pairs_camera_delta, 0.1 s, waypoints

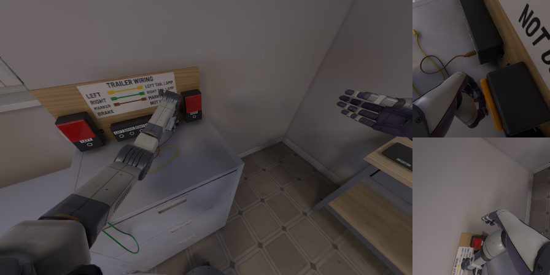R 367 -102 334, -81 -48 33, 50 -28 82, 96, tips 15 -12 123, 21 106 124, 4 106 125, -13 107 122, -28 104 102. L -192 -70 822, 26 22 94, 74 -68 -5, 2, tips 18 -34 106, 18 -57 108, 7 -45 64, -10 -43 57, -22 -42 51. Base. Head 6 43. Camera 550, 0 -73 -68

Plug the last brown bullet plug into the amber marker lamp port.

R: position x=-1 y=-1 z=+1 | L: position x=-6 y=-7 z=+9 rotation rx=+0.0 ry=-3.1 rz=-2.9 grip=-2 thumb thumb_x=+3 thumb_y=-22 thumb_z=-13 index index_x=+5 index_y=+20 index_z=-14 middle middle_x=-1 middle_y=+0 middle_z=-1 ring ring_x=+0 ring_y=-1 ring_z=-1 little little_x=+1 little_y=+0 little_z=+0 | base forward=+0 left=+0 turn_left=+0.0
